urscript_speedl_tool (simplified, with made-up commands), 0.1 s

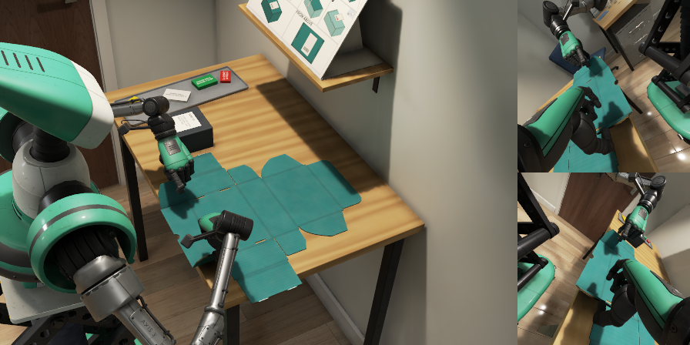R -93 1196 1067, -2 100 6, -42 -7 90, 27, tips 15 20 105, 16 79 108, 6 44 74, -10 40 66, -21 39 60. L -204 1197 1289, 4 100 -4, -49 6 87, 27, tips 15 -19 105, 16 -79 108, 6 -44 74, -10 -40 66, -21 -39 60. Base. Camera 1255, 1 66 75, 100 -2 0

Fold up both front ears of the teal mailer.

right: speedl(in_tool([0.009, 0.072, -0.019, 0.00, 0.00, 0.00]), a=5)
right: rq_move(191)
right: set_thumb([0.000, 0.000, 0.000])
right: set_index([0.000, 0.000, 0.000])
right: set_middle([0.000, 0.000, 0.000])
right: set_ring([0.000, 0.000, 0.000])
right: set_little([0.000, 0.000, 0.000])
left: speedl(in_tool([0.009, -0.072, -0.023, 0.00, 0.00, 0.00]), a=5)
left: rq_move(192)
left: set_thumb([0.000, 0.000, 0.000])
left: set_index([0.000, 0.000, 0.000])
left: set_middle([0.000, 0.000, 0.000])
left: set_ring([0.000, 0.000, 0.000])
left: set_little([0.000, 0.000, 0.000])
set_base([0.000, 0.000, 0.00])
